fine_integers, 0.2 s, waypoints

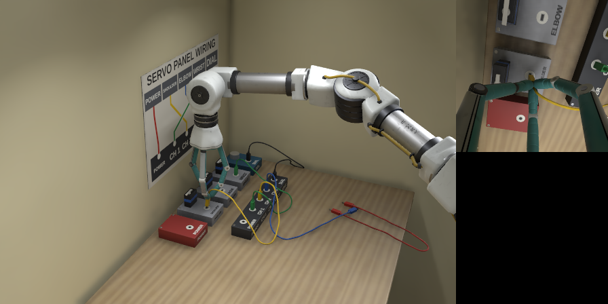R 708 -479 837, -2 1 -100, -87 49 2, 1, tips 0 -5 199, 7 5 199, -6 5 200. Base. Camera 394 702 1587, 19 -87 -46, -98 -22 1
70791,-47859,83711,15822,-27026,-239,106,0,-453,19893,686,506,19938,-568,526,19950,0,0,0

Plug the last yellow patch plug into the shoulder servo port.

70786,-47811,83426,15827,-27022,-246,0,0,666,19474,-543,-245,19406,582,-237,19441,7,-4,1
